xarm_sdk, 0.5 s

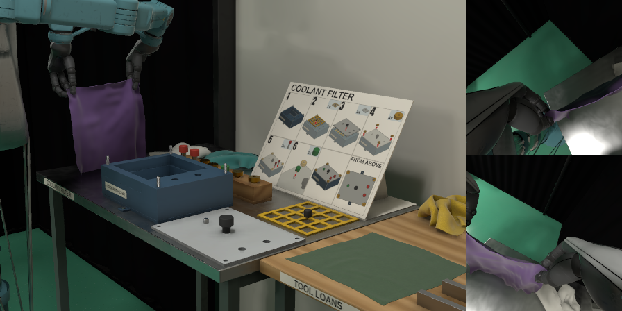R 512 30 245, -24 -18 -95, 12 97 -21, 0, tips 15 40 125, 21 51 126, 4 49 126. L 315 34 245, 9 -46 -88, 18 -86 47, 0, tips 17 -41 123, 21 -55 125, 4 -56 124. Base. Camera -447 -1663 511, 60 76 -24, 79 -62 0
right.set_servo_cartesian([511.6, 30.3, 245.5, -167.6, -12.5, 170.3])
right.set_gripper_position(0)
right.move_thumb(14.5, 40.3, 125.3)
right.move_index(20.8, 50.8, 125.5)
right.move_middle(3.7, 49.1, 125.9)
left.set_servo_cartesian([315.2, 33.6, 245.0, 151.9, 0.2, 11.8])
left.set_gripper_position(0)
left.move_thumb(16.5, -40.9, 123.3)
left.move_index(21.2, -54.9, 125.1)
left.move_middle(3.7, -55.9, 123.8)
base.move(0.0, 0.0, 0.0)

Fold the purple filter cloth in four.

right.set_servo_cartesian([512.5, 31.2, 244.2, -168.0, -11.8, 171.1])
right.set_gripper_position(1)
right.move_thumb(17.0, 60.2, 117.9)
right.move_index(19.6, 37.8, 119.8)
right.move_middle(4.6, 41.7, 122.2)
left.set_servo_cartesian([313.8, 33.4, 244.0, 151.9, 0.3, 11.5])
left.move_thumb(16.9, -53.6, 118.5)
left.move_index(20.3, -44.6, 121.0)
left.move_middle(4.0, -54.6, 123.0)
base.move(0.2, 0.0, 0.0)
